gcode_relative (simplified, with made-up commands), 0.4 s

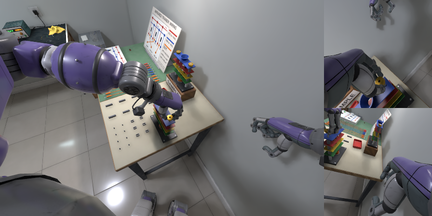R 327 -248 202, -7 16 -98, 91 42 0, 30, tips 16 16 107, 16 78 108, 6 44 74, -10 40 66. L 347 57 187, 0 0 -100, -42 91 0, 17, tips 15 -29 124, 23 -61 125, 7 -61 125, -11 -42 56. Base. Camera 93 20 606, 56 16 -82, 27 -96 0

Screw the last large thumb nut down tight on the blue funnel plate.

T1 G91 G1 X0.0 Y0.0 Z0.0 A0.0 B0.0 C0.0 S30.2
T2 G91 G1 X-1.5 Y-0.6 Z-2.8 A0.0 B-2.9 C0.0 S2.3
